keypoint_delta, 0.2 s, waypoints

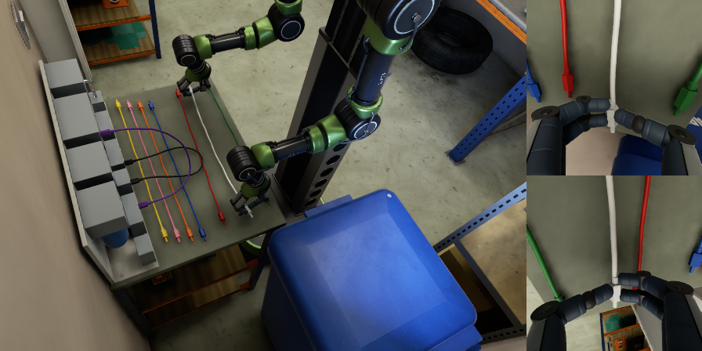R -132 1055 1009, -24 97 5, -89 -20 -42, 5, tips 0 -9 126, 12 12 131, -12 12 131. L 93 1057 529, -12 97 -23, 89 21 41, 4, tips 0 8 126, 12 -13 129, -12 -13 131. Base. Camera 1084, 12 84 53, 99 -14 0

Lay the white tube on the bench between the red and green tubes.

R505519503507500502515504506t500518486i500481487m500479487 L504519503509500504517504508t500482485i500516490m500521487
